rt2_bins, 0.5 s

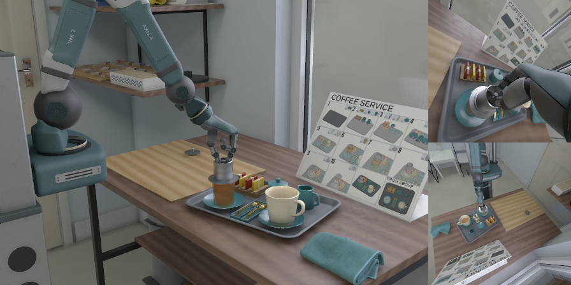R 457 -140 143, 1 0 -100, 93 -38 1, 4, tips 15 33 124, 16 59 125, 7 45 63. Base. Camera -287 -1201 586, 53 79 -29, 83 -56 -2

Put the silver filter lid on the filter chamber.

0 128 128 147 128 128 128 239 128 128 128 127 130 128 128 126 132 128 128 128
